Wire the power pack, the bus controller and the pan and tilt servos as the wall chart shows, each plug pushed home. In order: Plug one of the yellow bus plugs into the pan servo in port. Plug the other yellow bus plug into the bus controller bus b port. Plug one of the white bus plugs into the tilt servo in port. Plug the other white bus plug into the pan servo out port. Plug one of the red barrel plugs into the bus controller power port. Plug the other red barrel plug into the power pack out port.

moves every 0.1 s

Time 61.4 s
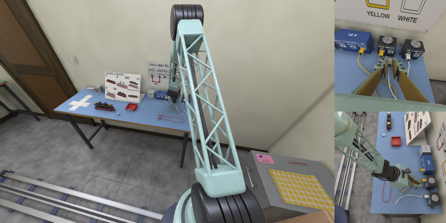C542 R522685506514571569598500481016e518516401

R501501507
hold
hold
hold
hold
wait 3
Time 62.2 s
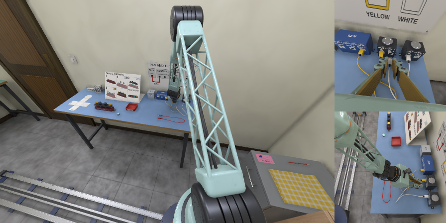C542 R523685507514571569598500481016e518517402

R501500507
R502500513
R502501514
R502500510
R502500509501500500500
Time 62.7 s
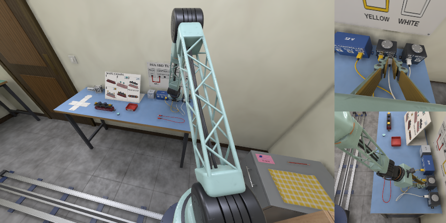C541 R523685512514571569598500481016e519518403

R502500509
R502500510
R502500511
R501500509
hold
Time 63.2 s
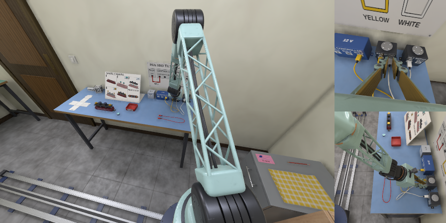C541 R524685514514572568598500480016e520519404

hold
hold
R501499504
R500499501
R500499499
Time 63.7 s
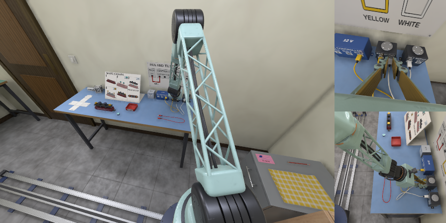C542 R524685514513571569598500481016e520519404

R500499499
hold
hold
R501499501
R501499503
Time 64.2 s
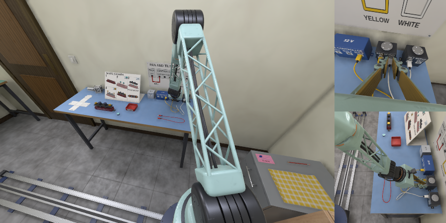C542 R524685514513570570598501481016e520519404

hold
R500500502502501500511
R500500501
R500499500
hold
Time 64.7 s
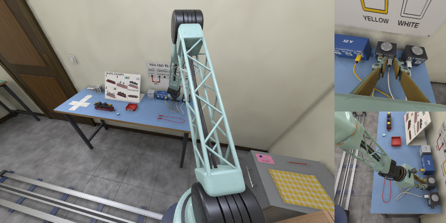C542 R524685514514570570598500480027e519519404

hold
R500501500
hold
hold
hold
R499491496
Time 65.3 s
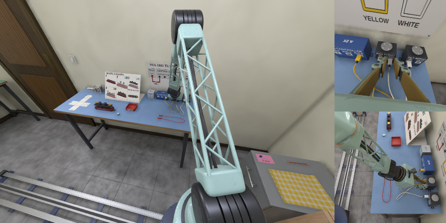C542 R524685514514570570598500480027e519519404

R497483491500498500500
R493481484499493500500
R490487482499488500500
R488494480499485500500
R487499481499483500500
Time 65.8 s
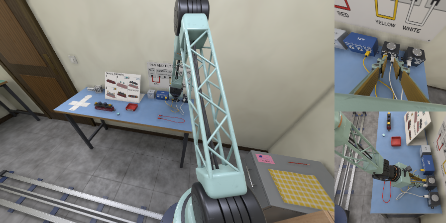C541 R520677506504570571600499495027e522510398

R487502482499481501500
R486502481499480502500
R486501480499480502500
R486501481499481501500
R486501480499480501500
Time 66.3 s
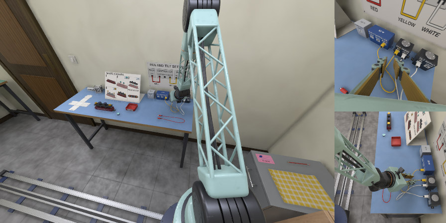C542 R512678495481571568596498528027e530507397

R486501481498480502500
R487502480498480502500
R486502480499480501500
R486502480499480501500
R486501480498480502500
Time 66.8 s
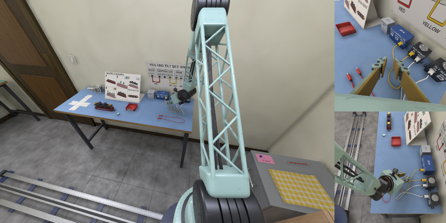C542 R504678485460572557580498559027e538507396

R487501480498480501500
R487502480499480501500
R486502480499480501500
R486502480498480501500
R486500480499480501500
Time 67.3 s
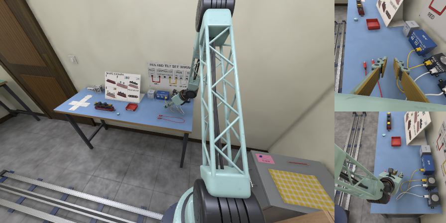C542 R497679474443573538555499584027e543508397

R487501480499480501500
R487501481499480501500
R487503481498481501497
R487510483499484500500
R487519487499487500500
